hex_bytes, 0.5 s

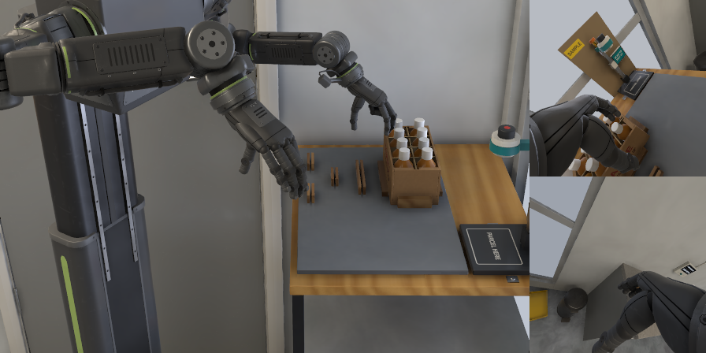R -6 575 1012, 0 100 0, 82 0 -57, 81, tips 13 -10 103, 18 89 104, 3 90 105, -11 90 102, -24 88 86. L 218 836 1687, 2 100 -2, -93 2 36, 65, tips 12 0 104, 20 -77 106, 5 -78 105, -8 -34 56, -18 -33 50. Base. Camera 1044, -2 49 87, 100 3 0

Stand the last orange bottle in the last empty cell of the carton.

7FA80780480080080000080080080080080080080080080080080080080080080087F8B67F880080080030E800800800800800800800800800800800800800800800800800800
